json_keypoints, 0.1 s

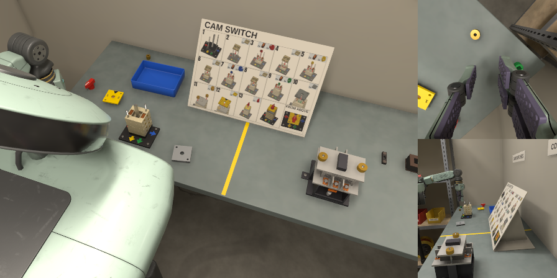R 483 329 99, 1 0 -100, -63 77 -1, 30. Base. Camera -18 -299 885, 57 17 -80, 32 -95 2
{"arm": {"points": [481.6, 329.5, 219.0, 498.9, 310.2, 99.2, 467.3, 348.7, 98.8]}, "base": [0.0, 0.0, 0.000]}

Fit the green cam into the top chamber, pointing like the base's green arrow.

{"arm": {"points": [469.2, 372.8, 185.8, 487.8, 356.1, 65.8, 451.7, 390.3, 65.8]}}
